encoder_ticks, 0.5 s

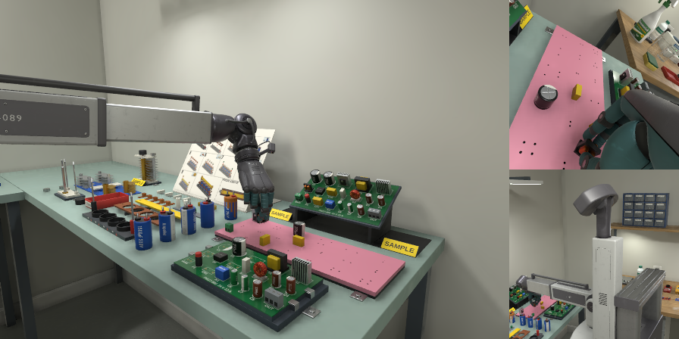R joints 9 86 214 -31 -90 100, 723 -196 56, 4 8 -100, -30 -95 -9, 13, tips 15 33 121, 23 61 123, 6 61 123, -8 28 66, -17 31 57. Torso joints 691. Base. Camera 204 -771 312, 64 74 -18, 76 -65 0
2146,3023,214,1691,1021,3187,13,15,33,121,23,61,123,6,61,123,-8,28,66,-17,31,57,691,0,0,2048

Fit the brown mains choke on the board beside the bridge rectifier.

2192,3019,178,1775,831,3533,0,16,43,118,23,58,122,6,56,121,-9,28,65,-16,31,57,691,0,0,2048
